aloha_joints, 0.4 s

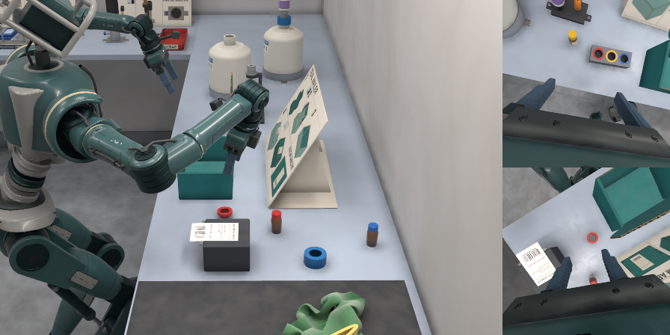R joints 114 84 -97 99 -66 107 -111, 358 -416 188, -12 29 -95, 75 65 11, 56. L joints 116 57 -105 115 -86 68 29, 475 196 174, 36 -22 -91, -50 -87 1, 110. Torso joints 286. Base. Camera -345 -1696 978, 45 75 -48, 86 -51 0
[2.017, 1.003, -1.833, 2.015, -1.503, 1.184, 0.501, 1.00, 1.983, 1.461, -1.690, 1.722, -1.146, 1.871, -1.936, 0.51, 0.286, 0.000, 0.000, 0.000]

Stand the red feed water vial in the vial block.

[2.016, 1.003, -1.834, 2.016, -1.504, 1.184, 0.502, 1.00, 1.859, 1.373, -1.779, 1.293, -1.083, 1.754, -1.875, 0.51, 0.286, 0.000, 0.000, 0.000]
